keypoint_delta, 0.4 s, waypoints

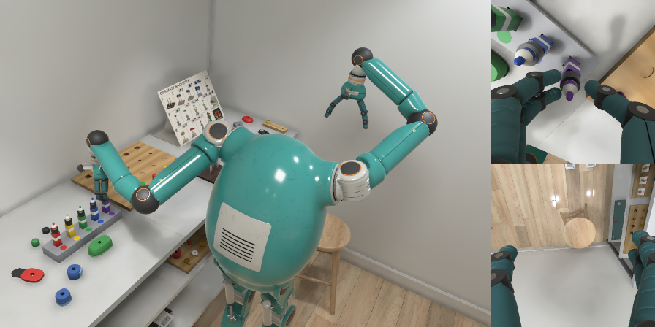R 444 664 1380, 0 100 0, -85 0 52, 126, tips 0 -75 146, 12 74 147, -12 74 147. L -445 996 1242, 1 100 0, -9 0 100, 26, tips 0 22 145, 12 -22 146, -12 -21 146. Base. Camera 1896, 5 55 84, 100 -9 0

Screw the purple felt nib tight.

R500500500 L498500498470500478532500525t500500500i500500500m500500500 B500500500
